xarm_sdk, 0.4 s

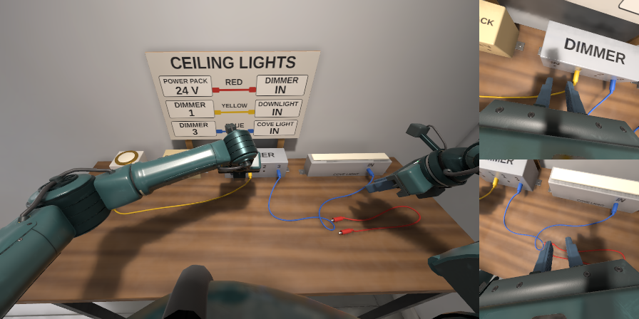R 347 -416 145, 48 16 -86, 30 -95 0, 26. L 523 -97 86, 51 -8 -86, -16 -99 -1, 26. Base. Head -12 42. Camera 111 -17 513, 73 -15 -67, -20 -98 0
right.set_servo_cartesian([346.9, -415.8, 145.3, -179.7, -30.2, 17.4])
right.set_gripper_position(197)
left.set_servo_cartesian([522.9, -97.4, 86.2, -179.5, -31.0, -9.5])
left.set_gripper_position(200)
base.move(0.0, 0.0, 0.0)
head.move(-11.7, 41.9)

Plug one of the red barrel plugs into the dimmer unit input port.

right.set_servo_cartesian([346.1, -411.5, 126.2, -179.9, -30.5, 35.7])
left.set_servo_cartesian([509.4, -2.4, 116.0, -179.6, -30.6, -8.3])
